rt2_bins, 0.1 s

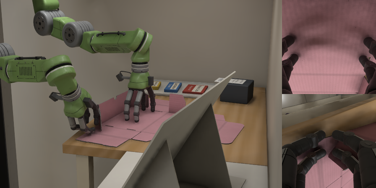R 466 -179 25, 4 59 -80, 6 80 60, 10, tips 19 -13 146, 18 13 146, -18 13 147, -18 -13 146. L 563 26 16, 1 0 -100, 9 100 0, 115, tips 19 66 146, 18 -66 146, -18 -65 146, -18 66 146. Base. Camera 1074 -1336 464, -34 91 -25, 94 35 0

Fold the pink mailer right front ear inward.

0 141 134 128 128 128 128 235 128 128 128 128 128 128 128 128 128 128 128 128 128 128 128 128 128 128 53 128 128 128 128 128 128 128 128 128 128 128 128 128 128 128
